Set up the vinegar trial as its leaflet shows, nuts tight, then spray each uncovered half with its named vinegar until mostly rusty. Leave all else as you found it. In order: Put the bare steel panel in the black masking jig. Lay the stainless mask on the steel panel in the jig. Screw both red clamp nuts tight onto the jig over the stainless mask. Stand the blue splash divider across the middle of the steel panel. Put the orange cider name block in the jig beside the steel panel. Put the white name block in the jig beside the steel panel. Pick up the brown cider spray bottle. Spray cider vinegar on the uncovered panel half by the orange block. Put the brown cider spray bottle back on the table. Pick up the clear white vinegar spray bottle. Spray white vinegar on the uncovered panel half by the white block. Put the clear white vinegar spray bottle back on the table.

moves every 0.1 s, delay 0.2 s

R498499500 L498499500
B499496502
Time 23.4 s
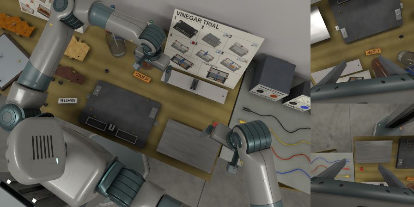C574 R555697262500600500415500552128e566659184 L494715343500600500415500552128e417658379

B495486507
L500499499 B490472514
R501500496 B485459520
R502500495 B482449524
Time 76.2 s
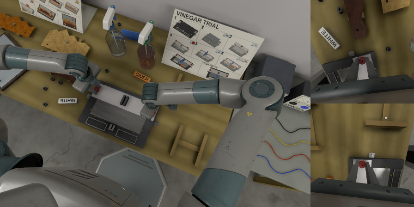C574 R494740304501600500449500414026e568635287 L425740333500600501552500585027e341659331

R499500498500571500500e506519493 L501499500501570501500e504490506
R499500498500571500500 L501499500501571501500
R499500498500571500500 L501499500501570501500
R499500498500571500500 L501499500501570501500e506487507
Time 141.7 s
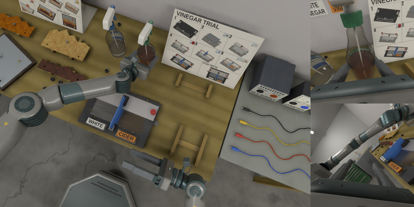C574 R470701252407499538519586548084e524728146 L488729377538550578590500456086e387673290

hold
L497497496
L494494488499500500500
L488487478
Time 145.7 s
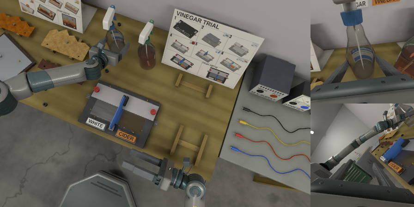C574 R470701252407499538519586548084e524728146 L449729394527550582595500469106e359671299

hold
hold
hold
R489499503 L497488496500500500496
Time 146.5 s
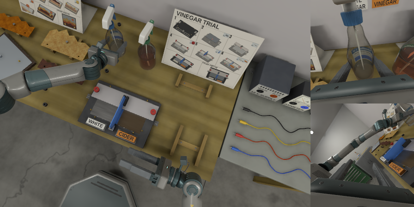C574 R466701254407499538519586548084e523729147 L448725393527551582595501469081e357669300

R440499524 L468467439489501504500e458467506
R442499523 L465474435488501504500e458470503
R448500520 L464479433487501505500e462472501
R459499515 L462483432486500505500e463474499
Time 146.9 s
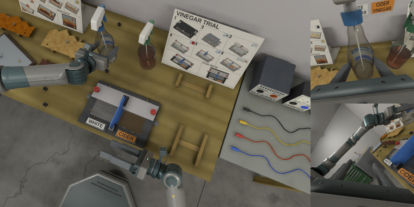C574 R447701262407500537519586547084e518733157 L440713375525559577595501468081e343658303

R471500511e489505514 L459487431485500506500e465477497
R484498506e493504512 L457489432484500506500e465480496
Re497504507 L455492432484501507500e465482495
R498499499499500500500 L454495432483501507500e465484493
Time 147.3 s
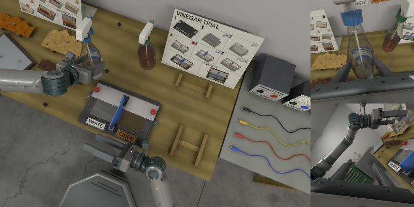C574 R433701267407500538519586547084e511736165 L427707353522572566595501467081e329649302

Re499500502 L454497432483501507500e468487493
L459500429482500506500e474489493
Re498497500 L466502426482500506500e483491495
L475505422482501507500e495493498
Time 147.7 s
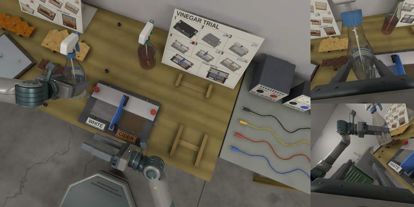C574 R432701268407500538519587546084e511738167 L411706330516585550594502466081e317644300

L483506420483501507500e506495501
R500500499 L491508418483501507500e516499504
L497509418484501506500e523502506
L503510418484501506500e532505508
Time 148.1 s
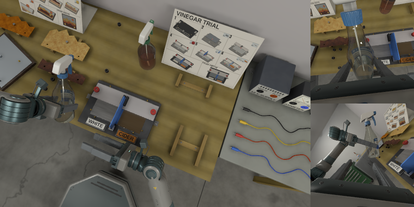C574 R432701268407500538519587546084e511737167 L403708304510594532594502465081e313641299

L506511418485501505500e538506508
L509511419486501505500e547506507
L510512420487501504500e549510506
L510513423488501504500e552512504
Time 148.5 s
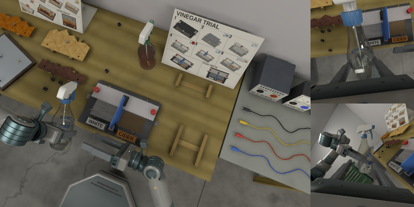C574 R432701268407500538519587546084e511737167 L404712276505599515593501463081e322642301

L509515429490500503500
L507516444493500502500
L504514460495500501500
L502509478
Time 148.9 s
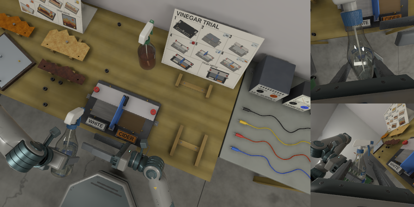C574 R432701268407500538519587546084e511738167 L407717252500600503593501463081e340645303

L500504490
hold
hold
hold
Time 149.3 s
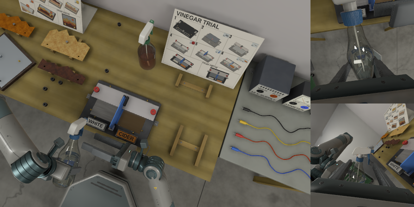C574 R432701268407500538519587546084e511738167 L409720244500600500593500462081e348649303

R490500503
R480500507
R467500512
R461499515
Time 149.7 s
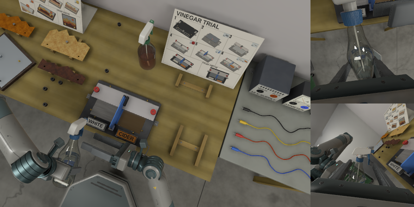C574 R431701268407500538519587546084e511738167 L409721244500600500593500462081e348649303

R463500513
R471499510
R483500505
R492499502
